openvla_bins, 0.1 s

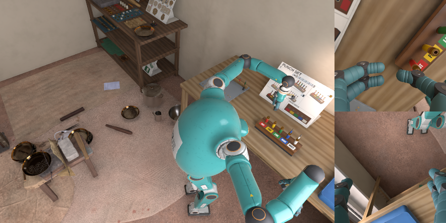R 571 399 1073, 0 66 75, -7 -75 66, 126, tips 0 -75 146, 12 74 147, -12 74 147. L 731 -32 1562, 2 63 78, -34 73 -59, 17, tips 0 18 130, 12 -17 131, -12 -17 131. Base. Camera 1306, 0 -66 -75

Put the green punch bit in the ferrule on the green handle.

128 128 128 128 128 128 255 128 128 128 128 128 128 128 128 128 123 116 142 128 128 128 36 128 128 128 128 128 128 128 128 128 128 128 128
